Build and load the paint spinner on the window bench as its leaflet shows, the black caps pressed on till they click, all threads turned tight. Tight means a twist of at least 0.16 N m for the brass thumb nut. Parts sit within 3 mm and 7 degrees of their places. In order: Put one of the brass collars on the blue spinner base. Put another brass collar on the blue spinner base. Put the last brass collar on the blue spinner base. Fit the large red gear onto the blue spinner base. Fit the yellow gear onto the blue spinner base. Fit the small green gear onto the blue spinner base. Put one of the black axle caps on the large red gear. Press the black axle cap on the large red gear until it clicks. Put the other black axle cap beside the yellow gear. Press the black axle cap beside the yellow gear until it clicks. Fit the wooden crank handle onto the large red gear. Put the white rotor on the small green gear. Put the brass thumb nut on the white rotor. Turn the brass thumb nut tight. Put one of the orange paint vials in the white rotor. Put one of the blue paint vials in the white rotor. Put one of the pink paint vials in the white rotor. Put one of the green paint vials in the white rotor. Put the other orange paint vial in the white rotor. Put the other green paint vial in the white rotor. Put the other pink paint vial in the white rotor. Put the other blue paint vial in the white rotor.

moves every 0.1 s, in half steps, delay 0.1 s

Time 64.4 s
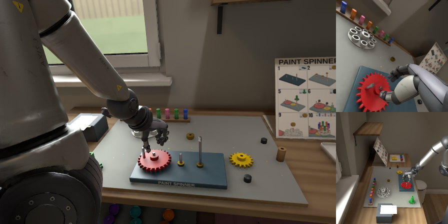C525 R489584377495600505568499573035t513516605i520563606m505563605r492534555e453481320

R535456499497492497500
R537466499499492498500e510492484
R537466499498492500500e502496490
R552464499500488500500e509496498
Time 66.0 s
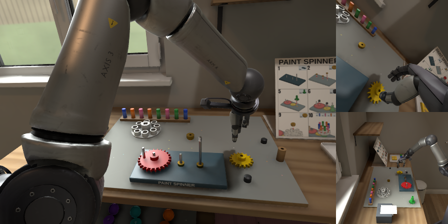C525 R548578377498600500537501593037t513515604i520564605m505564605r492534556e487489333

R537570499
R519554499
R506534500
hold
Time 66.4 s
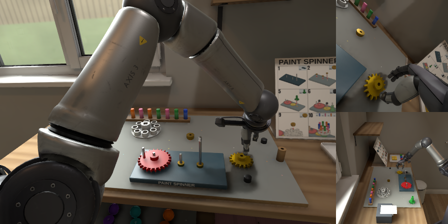C525 R557590377500600500534500594037t513515604i520564605m505564605r492534556e498497338

hold
hold
R498498500
hold
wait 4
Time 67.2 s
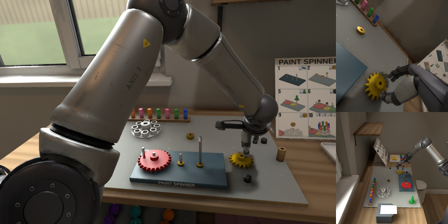C525 R557592377500600500534500594037t513515604i520564605m505564605r492534556e499498338

R493512504
R489526510
R487536511
R489534510t500501500
R492526506t500506500i500497500m500497500r500500499
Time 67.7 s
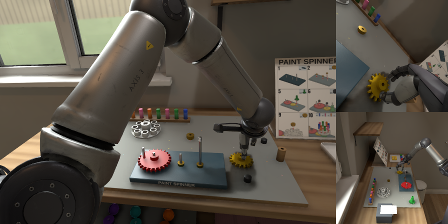C525 R556595378500600500534500594037t513515604i520564605m505564605r492534556e500499338

R496518501t500501500i501500500m500499500r499500500
Ri500499500m500499500r499500500
Rr500500501
hold
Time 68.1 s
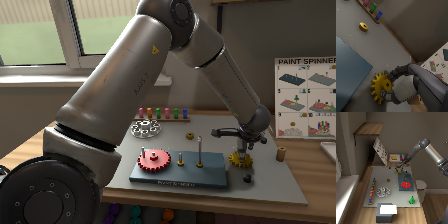C525 R555598379500600500534500594033t513518604i520563605m505563605r491534555e502500338

Rt500504500i500496500m500496500
Ri500495500m500495500
Rt500505500i500495500m500495500
Rt500504500i500495500m500495500
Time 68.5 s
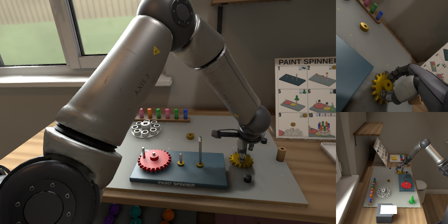C525 R555599379500600500534500594029t513519604i520560605m505560605r492534556e502501338

Rt500504500i500495500m500495500
Rt500504500i500495500m500495500
Rt500499500i500499500m500495500
Rt500503499i500498499m500499499r500500499
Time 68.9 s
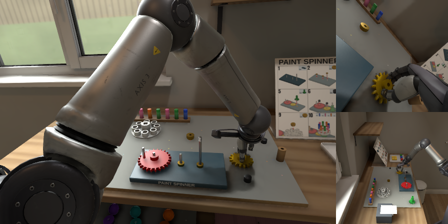C525 R555599379500600500534500594021t513521605i520555606m505555606r492534556e502501338

Rt501509498i500496499m500498499r500500498
Rt501512497m500498498r500500497
Rt501509498
Rt500508498i499495498m500496498r500500498
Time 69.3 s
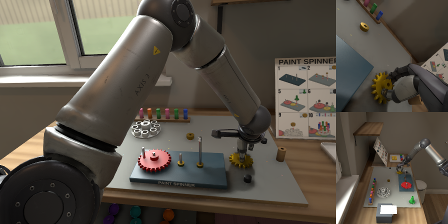C525 R555599379500600500534500594020t513522604i520554606m505554605r492534555e502501338

Rm500496499r500500498
Rr500500498
hold
Rt501509498i499495499r500500498
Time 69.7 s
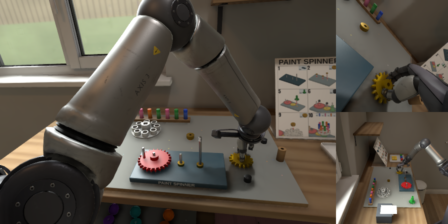C525 R555599379500600500534500594019t513523604i520554605m506554605r492534552e502501338

hold
R498494501
R496478501r500501498
R489458503
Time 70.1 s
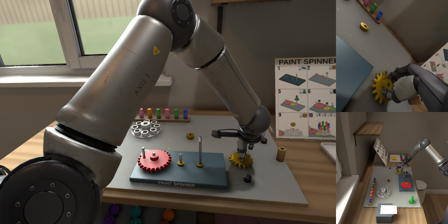C525 R555598379500600500534500594019t513523604i520554605m506554605r492534550e502501338

R473438510e448470503
R452426519500498500500
R425424528r500501499
R402430535
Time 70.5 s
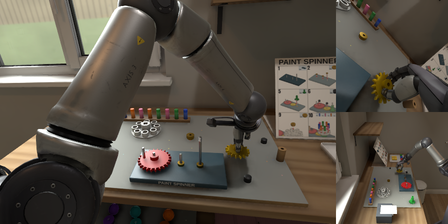C525 R551589381500600500533500594019t513523604i520554605m506554605r492535548e496496338

R385442537
R376454535500498500500t501510498i499494499m500495499r500501499
R370466525t502511497i499493498m499495498e394470486
R367476514500496500500e398474480
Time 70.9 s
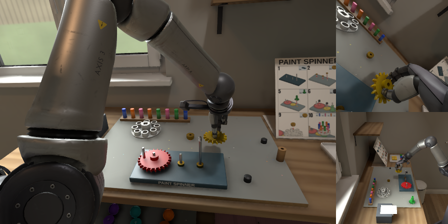C525 R533580387500600500533500595019t513523604i520554606m506554606r492536547e480490337

R369490490e406476470
R379502465t501512497e407482468
R408510440e418492475
R440516425e439496480
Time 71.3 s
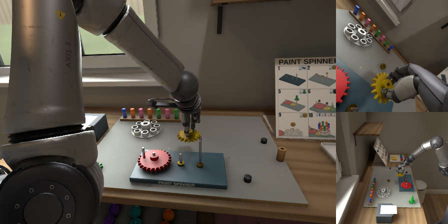C525 R513579386500600500531499595018t513523604i520554605m505553605r492537547e464485333

R470520431500498500500e468500490
R487520443
R497514464
hold
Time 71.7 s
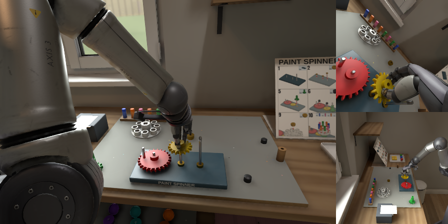C525 R508582376500600501531499595018t513523604i520554605m505553605r492537547e457485331

R498502493
R497500497498500501500
hold
hold
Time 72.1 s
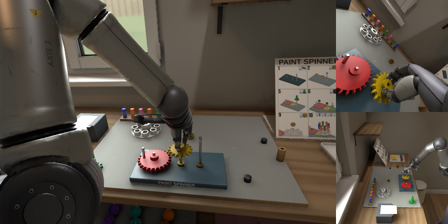C525 R508583374500600500530500595018t513523604i520554605m505553605r492537547e457485331

R498498500500500500500t500512497
hold
hold
hold
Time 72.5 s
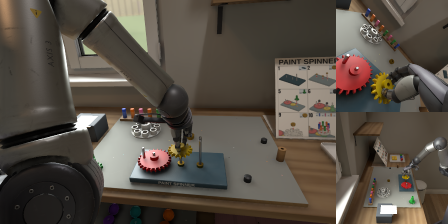C525 R508583374500600500531500595018t513523604i520554605m505553605r492537547e457485331

hold
R500504498502494500500
R501508496503488503500
R501510496503488503500
R500510498
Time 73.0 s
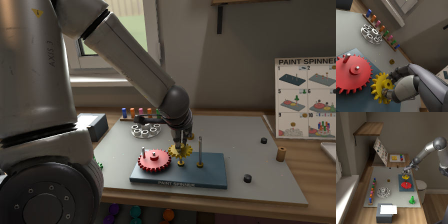C525 R508583374499600501528500596018t513523604i520554605m505553605r492537547e458485332

R499510498500496500500
R498512500
R498514500
R498518500
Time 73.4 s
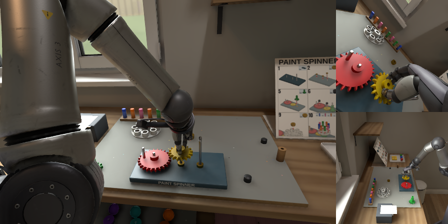C525 R508585374499600501525499597018t513523604i520554605m505553605r492537547e460486333

R498520500
R498522500
R498520500
R498520500
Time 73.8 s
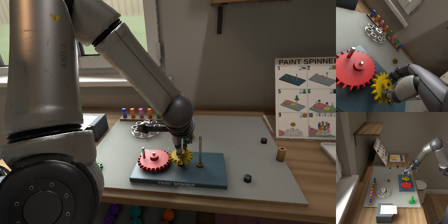C525 R508588374498600501525499597018t513523604i520554605m505553605r492537547e461487336

R498520500
R498520500
hold
hold
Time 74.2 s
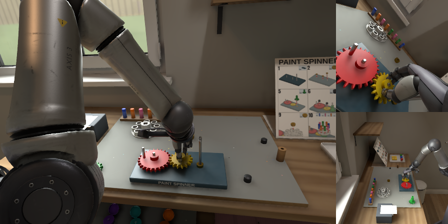C525 R508592374499600501525499597018t512523604i520554605m505553605r492537547e462490339

hold
hold
R500500500t500509498i499495499m501497499
Rt500503500i500498500m500499500
Rt500499500i500501500m500501500
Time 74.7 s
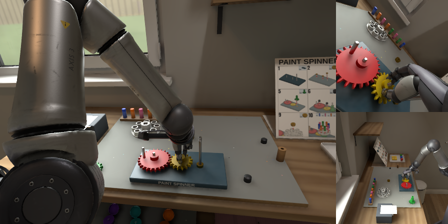C525 R508593374499600501525499597019t512523604i520554605m505553605r492537547e462490340

Rt500498500i500502500m499502500
Rt500497500i500504500m500504500
Rt500496500i500505500m500505500
Rt500494500i500506500m500506500r500499504
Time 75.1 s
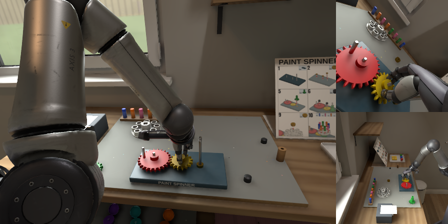C525 R508593374499600501525499597023t512520605i520556605m504555605r492537547e463490340

Ri500505500m500505500r500497505
Rt501496500i500503500r500498506
Rt501497500i500501500m501502500r500499505
Rt500499500r500500504
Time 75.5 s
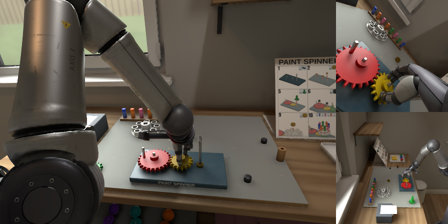C525 R508593374499600501525499597034t512515604i520562606m505561605r492534551e462490340

Rt500501500
Rt500503500
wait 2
R498496500t500501500i500501500m500501500
R496476499
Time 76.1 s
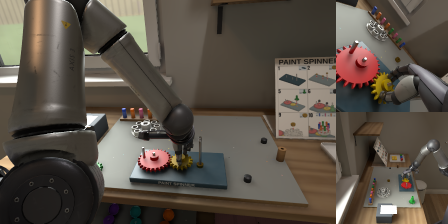C525 R508593374499600501525499597034t513516605i520562606m506562605r492534555e462490340

R490456499500498500500t500499500
R462444505500488500500
R429444513500478500500
R396454521500468498500
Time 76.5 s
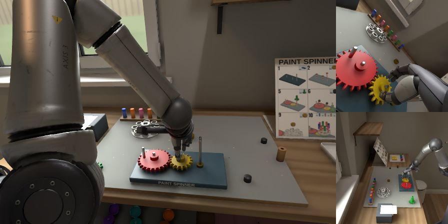C525 R507588374498600501523499597035t513516605i520563606m506563605r492534555e460487336

R373468528500460498500
R359478526500456498500
R353488525498456500500e436498453
R351494518498458500500e464490448
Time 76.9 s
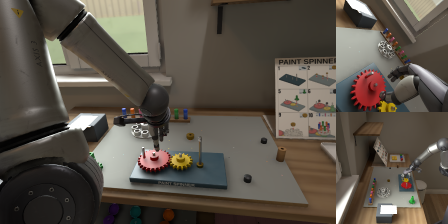C525 R489582378499600501504499600035t513515605i520563606m506563605r492534555e449485327

R351498512500458500500e491482446
R351502504500458500500e510480451
R354504496500458500500e512484462
R364510491500460500500e512488476
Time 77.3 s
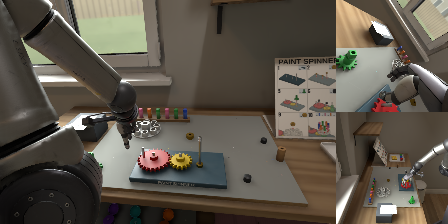C525 R466582381500600500481500598035t513515605i520563606m506563605r492534555e444483319

R380514486500464500500e513492491
R408520481502472500500e506498500
R438524476500480500500e501502504
R464520479e497502505
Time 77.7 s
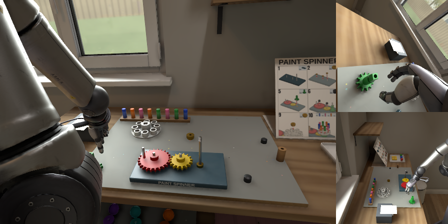C525 R446584380501600500462500592035t513515605i520563606m506563605r492534555e446481316

R483512487500494500500
R493504494
hold
hold
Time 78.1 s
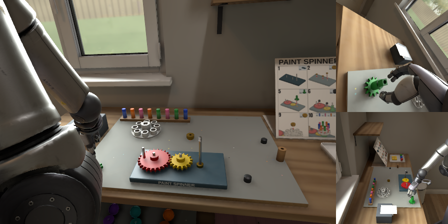C525 R442586377501600500457500590035t513515605i520563606m506563605r492534555e445482316

hold
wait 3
R492514500e494508515
R487530501500500502500e485516527
R485538500e479520536
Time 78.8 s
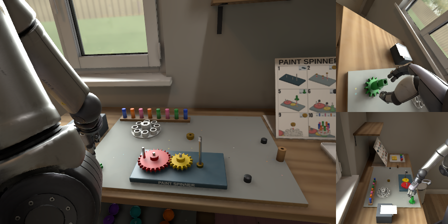C525 R442587377501600500457500590035t513515605i520563606m506563605r492534555e445482317

R487538501t500501500i500499500e477522533
R492528500t500506499i500497499m500498499e481516526
R496518499t500501500i500499500m499500500
R498510500t500504500i500498500m500498500
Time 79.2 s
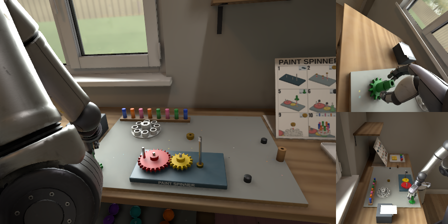C525 R440593378500600500457500590034t513517604i520562605m506563605r492534555e442485322

R498504500t500498500i500501500m500499500
Rt500499500m500499500
Rt500503500i500496500m500497500
Rm500496500
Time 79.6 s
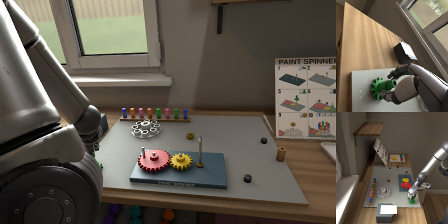C525 R440594378500600500457500590031t513518604i520561605m505562605r492534555e441486323

Rt500504500m500496500
Rt500504500i500495500m500496500
Rt500504500i500495500m500496500
Ri500495500m500496500
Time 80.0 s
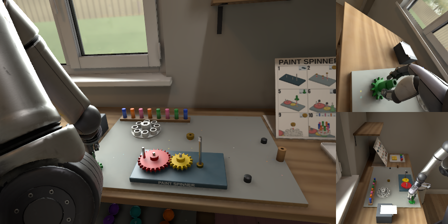C525 R440594378500600500457500590024t513521604i520557605m505558605r492534555e441486323

Rt500499500i500499500m500496500
Rt500501500i500499500m500501500
Rt500506498i499497499m500499499
Rt501511497i499495498m500498498r500500497
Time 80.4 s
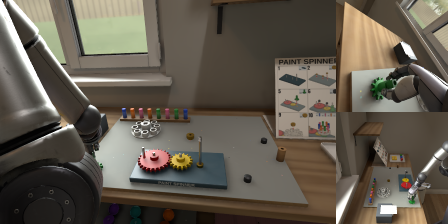C525 R440594378500600500457500590020t513522605i520554606m505554605r492534555e441486323

Rm500496498
Ri499494499
Rm500496499r500500498
Rt501509498r500500498
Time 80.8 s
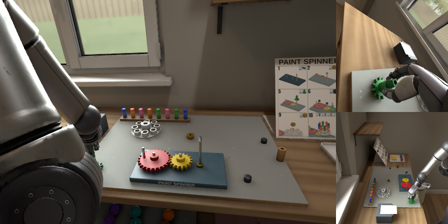C525 R440594378500600500457500590017t513524604i520554605m505555604r492534553e441486323

Ri499494498r500500498
Rt501510498r500500498
Rm500496499r500500498
R500496500r500501498
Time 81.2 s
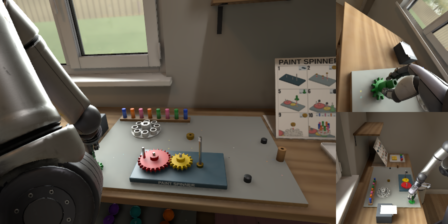C525 R440594378500600500457500590017t513524604i520553605m505554605r492534550e441486323

R501478502
R507456504
R519442505t501510497r500501499
R532438504
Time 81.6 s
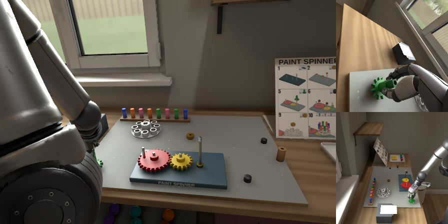C525 R440590378500600500457500590017t513524604i520553605m506554605r492535548e443484322

R544438507502498500500e547474454
R567434503e474494446
R590430494500498498500e432506450
R609430484497498497500e447506464
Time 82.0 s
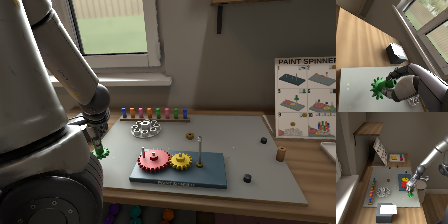C525 R448580379499600502456498590017t513524604i520553605m506554605r492536548e452479315

R623434479496498499500e484502483
R631440481498496500500e519494497
R634448482e541492508
R636452483e540496529
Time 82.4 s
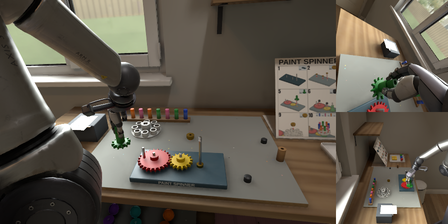C525 R467570377499600501455499589017t513524604i520553605m506554605r492536548e447480310

R638458485498498500500e530504551
R640462486e525514572
R641466488499496498500e532522586
R641472488e543528593
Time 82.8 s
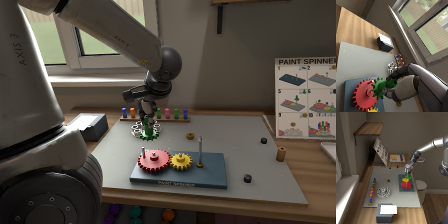C525 R489563374499600500454499589017t513524604i520553605m506554605r492536548e453480316

R641476490e567524579
R631484490500498498500e582520558
R618492490
R591506492500498498500
